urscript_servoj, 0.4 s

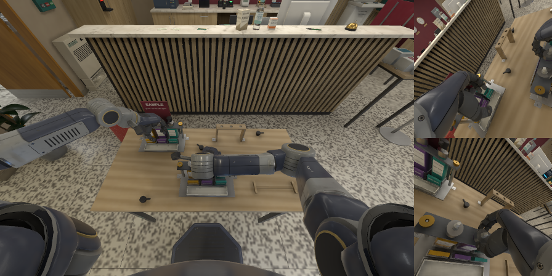R joints 12 58 -95 105 21 -103 103, 406 2 150, 0 1 -100, 97 -25 0, 27, tips 13 26 124, 24 67 125, 6 68 125, -10 43 56, -22 41 51. L joints 66 91 -98 103 87 -45 3, 498 220 244, 0 0 -100, -82 57 0, 41, tips 15 -19 124, 24 -75 126, 6 -75 126, -10 -40 66, -21 -39 59. Torso joints 646. Base. Head 0 52. Camera 109 1 721, 61 0 -79, 0 -100 0
servoj([0.2139, 1.0079, -1.6664, 1.8376, 0.3724, -1.8035, 1.7914]) # right
rq_move(184) # right
set_thumb([0.013, 0.026, 0.124]) # right
set_index([0.024, 0.067, 0.125]) # right
set_middle([0.006, 0.068, 0.125]) # right
set_ring([-0.010, 0.043, 0.056]) # right
set_little([-0.022, 0.041, 0.051]) # right
servoj([1.1489, 1.5844, -1.7124, 1.7957, 1.5175, -0.7800, 0.0543]) # left
rq_move(147) # left
set_thumb([0.015, -0.019, 0.124]) # left
set_index([0.024, -0.075, 0.126]) # left
set_middle([0.006, -0.075, 0.126]) # left
set_ring([-0.010, -0.040, 0.066]) # left
set_little([-0.021, -0.039, 0.059]) # left
set_torso([0.646])
set_base([0.000, 0.000, 0.0000])
set_head([0.0012, 0.9071])

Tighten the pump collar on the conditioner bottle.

servoj([0.3402, 1.0713, -1.7608, 1.9155, 0.3938, -1.5859, 1.5873]) # right
rq_move(181) # right
set_thumb([0.013, 0.024, 0.124]) # right
set_index([0.024, 0.069, 0.125]) # right
set_middle([0.006, 0.070, 0.125]) # right
set_ring([-0.011, 0.043, 0.056]) # right
set_little([-0.021, 0.041, 0.051]) # right
servoj([1.1480, 1.5839, -1.7134, 1.7959, 1.5154, -0.7794, 0.0567]) # left
rq_move(146) # left
set_thumb([0.016, -0.018, 0.124]) # left
set_index([0.024, -0.074, 0.126]) # left
set_ring([-0.010, -0.041, 0.065]) # left
